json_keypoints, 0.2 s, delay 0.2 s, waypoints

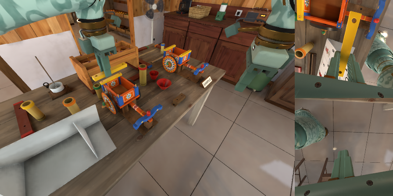R 433 -269 329, 1 0 -100, 87 -50 1, 0. L 519 142 326, 0 1 -100, -71 -70 -1, 17. Base. Head 0 45. Camera 167 -1 549, 71 0 -71, 0 -100 0
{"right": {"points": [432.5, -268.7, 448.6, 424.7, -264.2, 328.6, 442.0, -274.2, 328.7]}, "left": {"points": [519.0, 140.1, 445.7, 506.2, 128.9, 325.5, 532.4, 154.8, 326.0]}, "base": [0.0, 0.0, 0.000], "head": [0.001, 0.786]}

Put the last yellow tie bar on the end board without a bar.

{"right": {"points": [432.1, -268.1, 449.0, 423.9, -263.8, 328.9, 441.3, -273.5, 329.1]}, "left": {"points": [518.6, 141.4, 445.9, 511.9, 135.9, 325.8, 526.1, 150.0, 326.0]}, "base": [5.6, -9.0, -0.022]}
